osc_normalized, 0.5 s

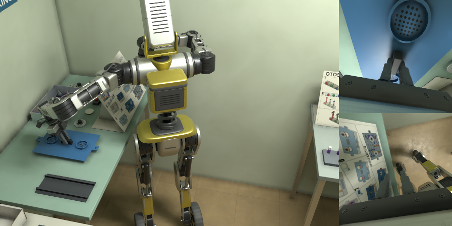R 301 40 1021, 0 0 -100, -40 -92 0, 26. L 60 507 857, -15 -30 -94, 89 -46 1, 18. Base. Camera -1438 293 2105, 78 -17 -61, -23 -97 -1

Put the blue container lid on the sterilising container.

[0.000, 0.000, 0.000, 0.000, 0.000, 0.000, 0.53, 0.407, 0.056, 0.395, 0.065, -0.069, -0.470, 1.00, 0.000, 0.000, 0.000]
